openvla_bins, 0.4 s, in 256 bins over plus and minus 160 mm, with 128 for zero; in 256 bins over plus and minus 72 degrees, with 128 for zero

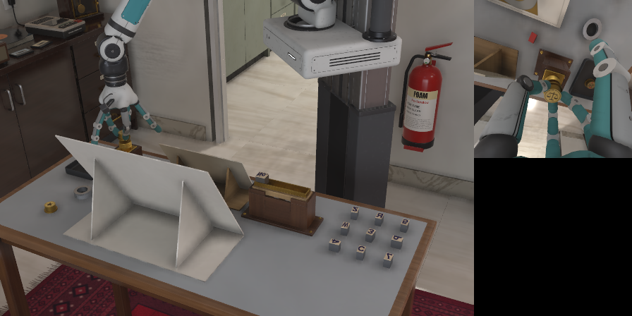R -322 -72 1663, 3 87 48, -44 -42 79, 24, tips 0 -20 146, 89 -29 145, 12 16 146, -12 16 146, -94 -30 144. Base. Camera 880, -3 -87 -48

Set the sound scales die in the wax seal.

129 135 132 128 128 128 14 128 128 128 128 128 128 128 128 128 128 128 128 128 128 128 128 128 128
